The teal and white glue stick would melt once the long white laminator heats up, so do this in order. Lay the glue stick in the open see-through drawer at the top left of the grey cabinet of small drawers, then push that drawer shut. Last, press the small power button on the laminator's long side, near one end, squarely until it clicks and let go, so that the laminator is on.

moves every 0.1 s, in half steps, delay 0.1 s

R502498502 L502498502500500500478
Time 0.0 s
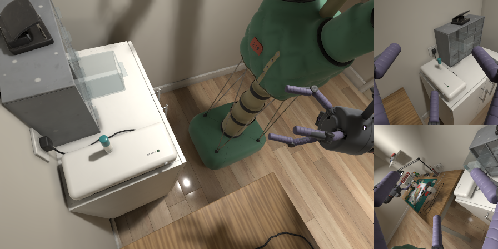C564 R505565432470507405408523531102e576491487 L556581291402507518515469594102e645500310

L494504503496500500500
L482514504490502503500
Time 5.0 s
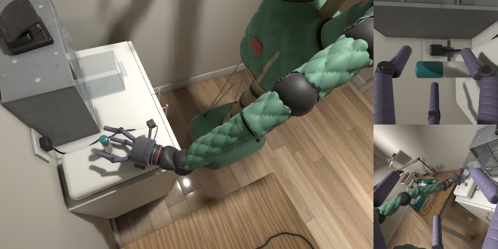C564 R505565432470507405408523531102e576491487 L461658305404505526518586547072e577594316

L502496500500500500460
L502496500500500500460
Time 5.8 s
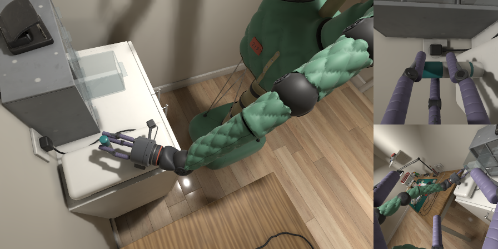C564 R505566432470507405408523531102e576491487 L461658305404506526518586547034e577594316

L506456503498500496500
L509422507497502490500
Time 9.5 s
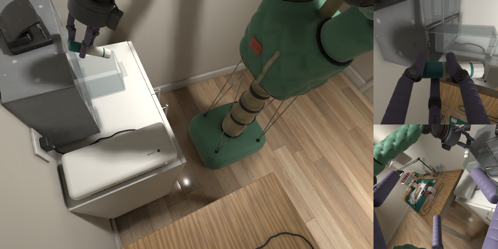C564 R505566432470507405408523531102e576491487 L449606347460591488558535574034e560535354

hold
hold
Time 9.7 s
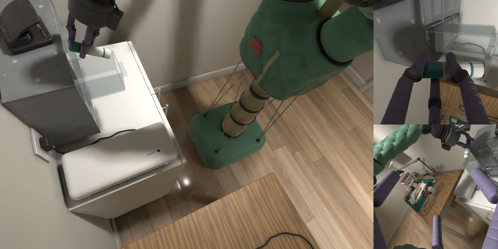C564 R505566432470507405408523531102e576491487 L449606347460591488558536574034e560534354

hold
L504512500
L504532500
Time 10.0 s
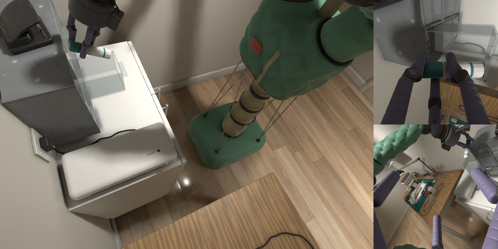C564 R505566432470507405408523531102e576491487 L449606347460591488558536574034e560534354

L504558500
L504576498
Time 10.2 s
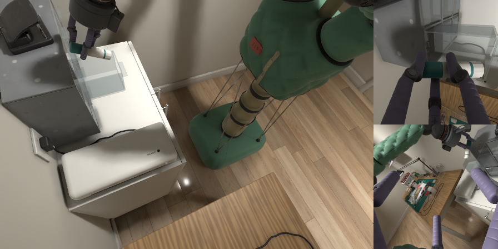C564 R505566432470507405408523531102e576491487 L449608347460591488558535574034e560535354

L504584498
L504582500
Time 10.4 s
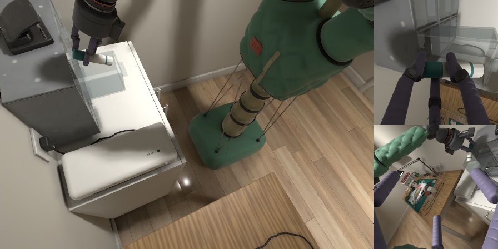C564 R505566432470507405408523531102e576491487 L449614347460591488558535574034e559538353

L504566500500502500500
L504548500
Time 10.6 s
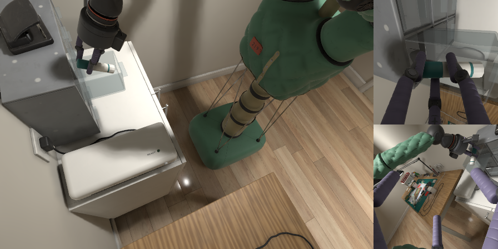C564 R505566432470507405408523531102e576491487 L449622347460591488558535574034e558542353

L504536500
L504528500500500500510
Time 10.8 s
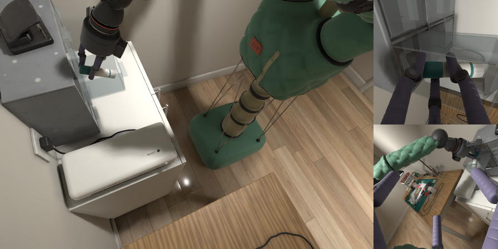C564 R505566432470507405408523531102e576491487 L449627347460591488558535573034e557545353

L504516498
hold
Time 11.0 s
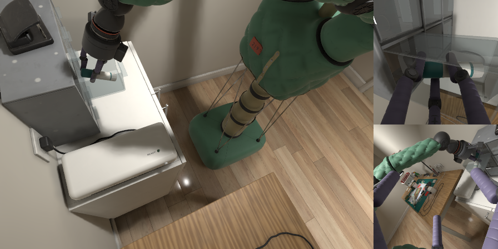C564 R505566432470507405408523531102e576491487 L449630347460591488558535573034e557546353

hold
L504494500
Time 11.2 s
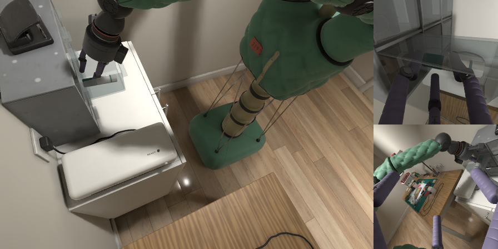C564 R505566432470507405408523531102e576491487 L449632346460591488558535573044e557547353

L508480503
L515458504500500502460
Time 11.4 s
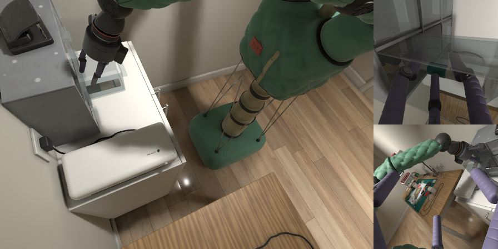C564 R505566432470507405408523531102e576491487 L449632346460591488558535573044e557547353

L523424510500502502460
L534400512500504502460
